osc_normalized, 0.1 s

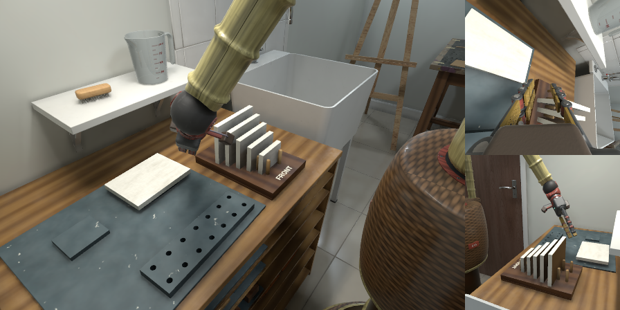R 623 251 898, 66 -37 -66, 33 -65 69, 38. Base. Camera 42 613 1310, 62 -55 -56, -67 -75 -1

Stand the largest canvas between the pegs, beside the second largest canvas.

[-0.006, 0.039, -0.045, -0.067, 0.031, 0.189, 0.43, 0.000, 0.000, 0.000]
